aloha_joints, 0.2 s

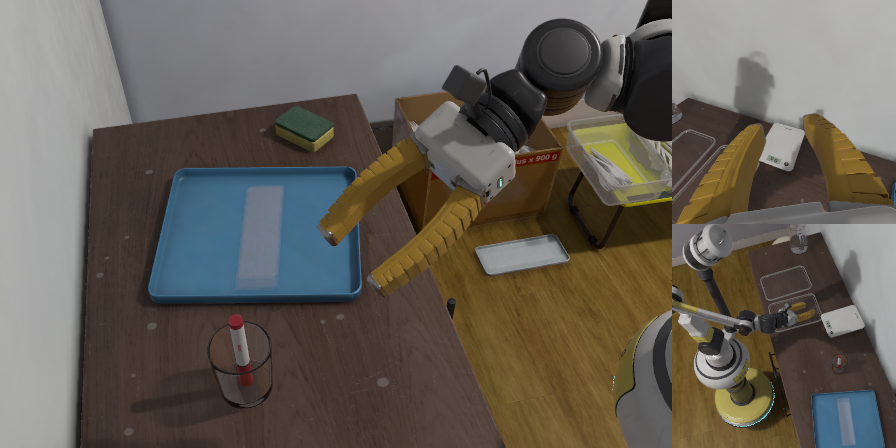R joints -22 -11 116 56 51 103, 435 343 1253, 35 83 -43, 94 -31 16, 51. Torso joints 149. Camera 228 708 1725, 37 -60 -71, -85 -52 -1
[-0.382, -0.196, 2.020, 0.984, 0.884, 1.797, 0.46, 0.149]

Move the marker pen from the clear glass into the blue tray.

[-0.357, -0.117, 2.039, 0.802, 0.904, 1.976, 0.45, 0.149]
